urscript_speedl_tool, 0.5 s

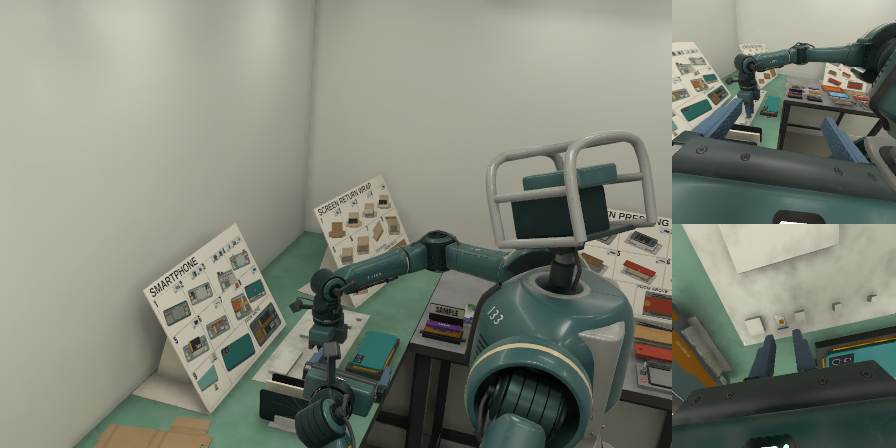R 30 901 1406, 4 100 -1, 33 0 94, 25. L 72 682 1076, 27 10 96, 96 10 -28, 110. Base. Camera 936, 2 36 93, 100 -6 0

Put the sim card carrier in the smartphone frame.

speedl(in_tool([0.000, 0.001, 0.038, 0.00, 0.00, -0.01]), a=5) # right
rq_move(198) # right
speedl(in_tool([0.000, 0.000, 0.000, 0.00, 0.00, 0.00]), a=5) # left
rq_move(0) # left
set_base([0.000, 0.000, 0.000])
